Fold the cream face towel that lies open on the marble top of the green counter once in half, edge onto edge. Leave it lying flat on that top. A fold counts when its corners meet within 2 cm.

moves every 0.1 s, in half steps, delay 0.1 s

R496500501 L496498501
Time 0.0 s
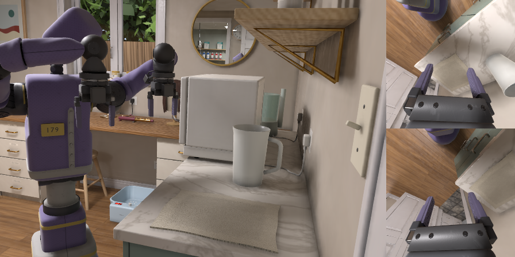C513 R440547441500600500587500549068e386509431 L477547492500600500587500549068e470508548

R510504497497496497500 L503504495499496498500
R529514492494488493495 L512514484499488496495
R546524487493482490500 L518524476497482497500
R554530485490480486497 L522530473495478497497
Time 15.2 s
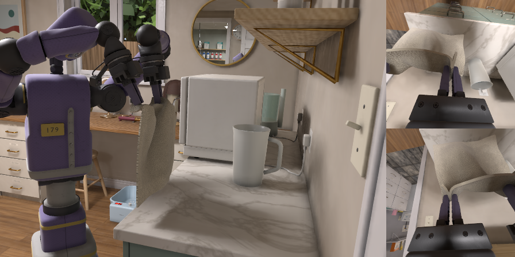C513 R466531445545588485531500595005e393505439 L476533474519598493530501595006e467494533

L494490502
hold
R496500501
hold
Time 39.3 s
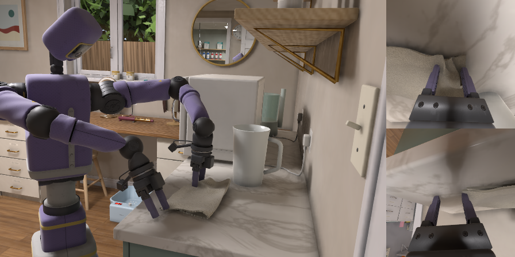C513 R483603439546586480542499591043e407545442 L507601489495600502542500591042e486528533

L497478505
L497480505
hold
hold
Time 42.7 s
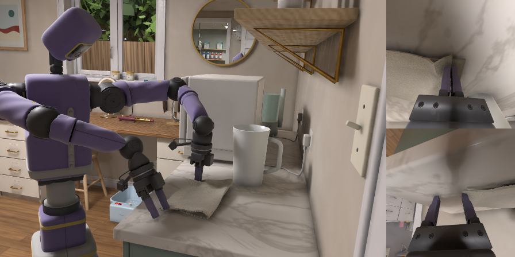C513 R483603439546586480542499591043e407545443 L507601495495600502542501591002e484529538

L503500518
L500498515
L498494509
L498488507
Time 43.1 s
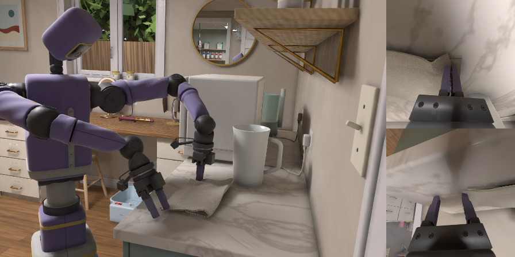C513 R483603439546586480542499591043e407545443 L508601498495600502542501591002e483526538

L495480505
L495476504
L496478501
L496486501
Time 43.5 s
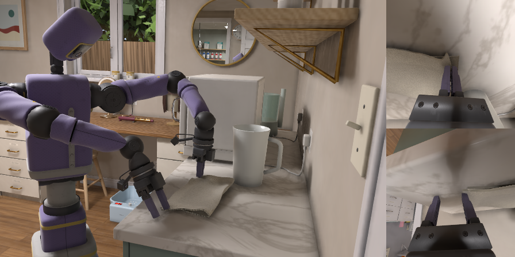C513 R483603439546586480542499591043e407545442 L508598499495600502542500591002e483523539

hold
hold
hold
L497498503
L502502506
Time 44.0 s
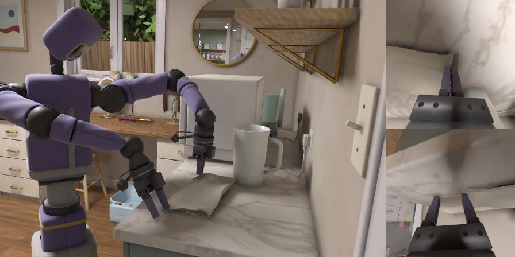C513 R483603439546586480542499591043e407545442 L508596499495600502542500591002e482522539

L507506510
L512512513
L514516513
L511514511
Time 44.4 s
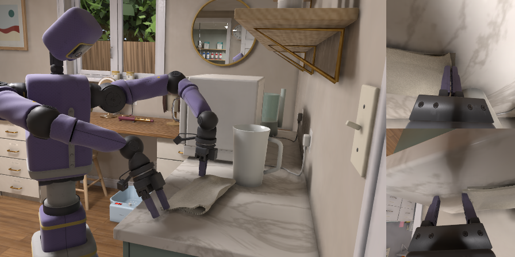C513 R483603439546586480542499591043e407545442 L511599500495600502542500591002e483524539

L507510509
L502506506499500498510
L499502504
hold
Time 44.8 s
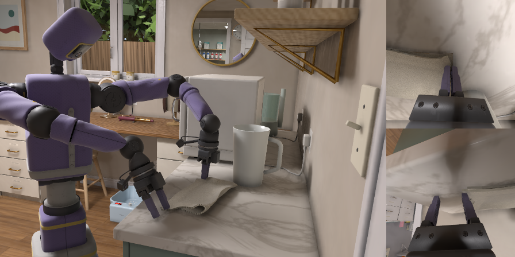C513 R483603440546586480542499591044e407545442 L513601501495600501542501591003e483527539

hold
hold
R494504500
L497496503502500499512
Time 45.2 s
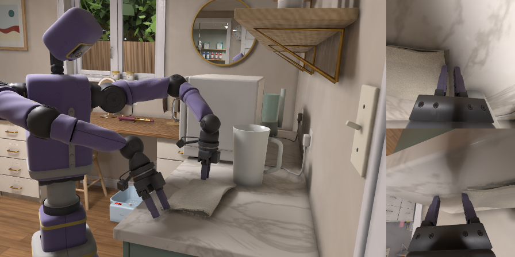C513 R483603440546586480542499591043e407545442 L513601501495600502542501591013e483527539

L500496508
R494502500 L501492512500500500508
L499484511
L496476507500500500508
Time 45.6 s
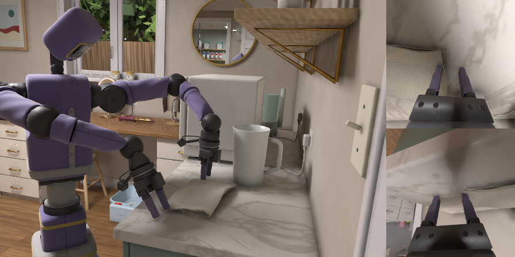C513 R483603439546586480542499591043e407545442 L514600503495600502542500591033e483526539

L490470503
L490474501
R494504500 L492486502
hold
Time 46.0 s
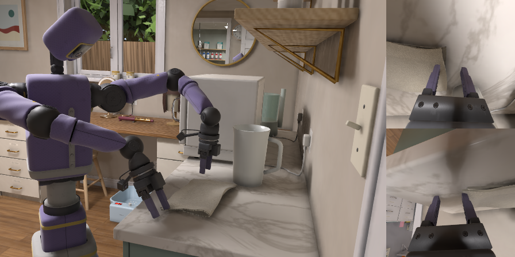C513 R483603439546586480542499591044e407545442 L513595503495600502542500591041e482521539

hold
R494502500
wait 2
R494482500 L494480500
R494462500 L491462498
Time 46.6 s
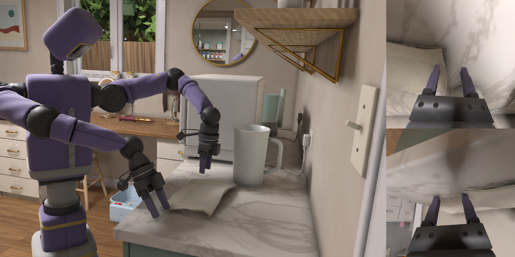C513 R483603439546586480542499591043e407545442 L513595503495600502542500591041e482521539

R487438499 L484448496
R479422500500500500515 L478440494500500500517
R472416497 L473436491
R470420496500500500525 L470438488500500500528
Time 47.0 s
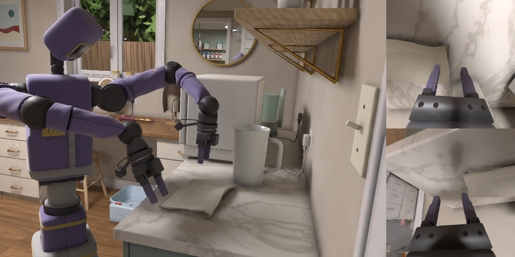C513 R481590439546586479542500591043e405537438 L510585502495600502542500591041e479514540

R472430497 L474448489e487474497
R477446498 L481460493
R485470500 L489478497
hold
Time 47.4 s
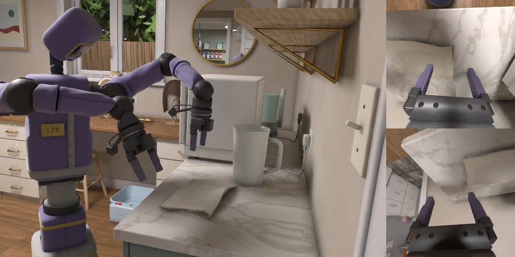C513 R476575438546586479542500591068e400527434 L505573499495600502542500591068e475508541

hold
hold
hold
hold
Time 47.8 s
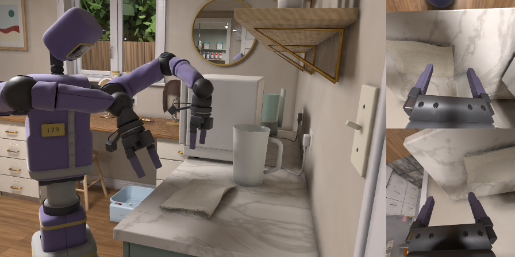C513 R476574438546587479542500591068e399527434 L505573499495600502542500591068e475507541

hold
hold
hold
hold
